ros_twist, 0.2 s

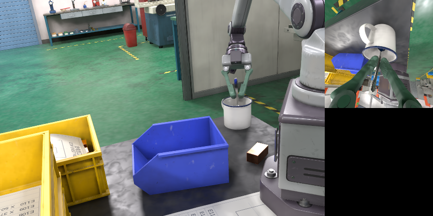R 233 -295 880, -13 60 -79, -98 -18 3, 5. Camera 24 579 1208, 44 -82 -37, -90 -43 -11

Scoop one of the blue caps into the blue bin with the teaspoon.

twist: {linear: {x: 0.000, y: 0.000, z: -0.009}, angular: {x: 0.00, y: 0.00, z: 0.00}}
gripper: {position: 0.000}
